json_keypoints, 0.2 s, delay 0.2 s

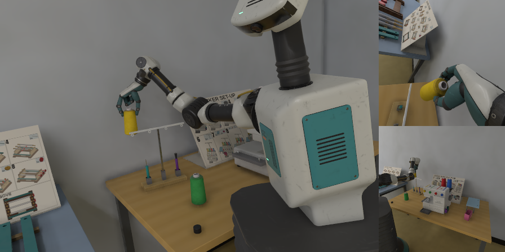R 501 -649 1057, 5 4 -100, 99 -10 5, 42, tips 16 20 124, 24 78 125, 6 75 125, -10 43 56, -22 42 51. Base. Camera 303 578 1277, -4 -97 -25, -99 7 -10
{"arm": {"points": [495.2, -653.0, 1176.4, 470.5, -645.5, 1055.2, 532.1, -651.7, 1058.1], "thumb": [15.6, 19.6, 124.1], "index": [23.8, 77.7, 125.4], "middle": [6.2, 75.4, 125.1], "ring": [-10.1, 43.2, 55.7], "little": [-21.8, 41.6, 51.2]}, "base": [0.0, 0.0, 0.000]}

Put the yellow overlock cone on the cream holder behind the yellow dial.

{"arm": {"points": [492.6, -652.9, 1226.2, 476.6, -646.1, 1105.2, 523.2, -650.8, 1107.9], "thumb": [17.1, 38.8, 120.0], "index": [22.6, 66.6, 124.2], "middle": [6.1, 66.2, 122.8], "ring": [-10.2, 43.5, 55.4], "little": [-21.3, 41.2, 51.6]}}
